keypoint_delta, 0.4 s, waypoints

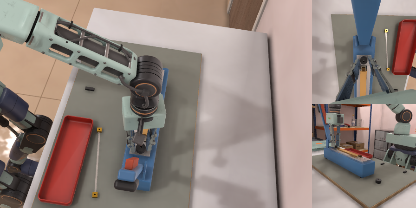R 21 856 468, 0 100 -1, -99 0 -15, 31. Base. Camera 988, 6 82 57, 100 -7 0

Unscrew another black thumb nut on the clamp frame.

R501497499485501459511501543 B499500500
